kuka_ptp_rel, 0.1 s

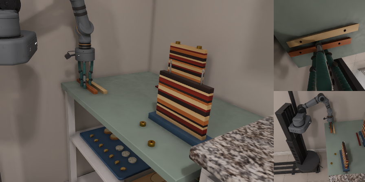R joints -96 64 62 102 -5 19 -22, 356 349 15, 0 0 -100, 77 -64 0, 32. Torso joints 841. Base. Camera 312 -924 442, 24 91 -34, 97 -23 5

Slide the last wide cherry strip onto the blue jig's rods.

PTP_REL {A1 0.01, A2 -0.01, A3 -1.06, A4 0.58, A5 -0.12, A6 0.55, A7 -0.16}
GRIP(24.6)
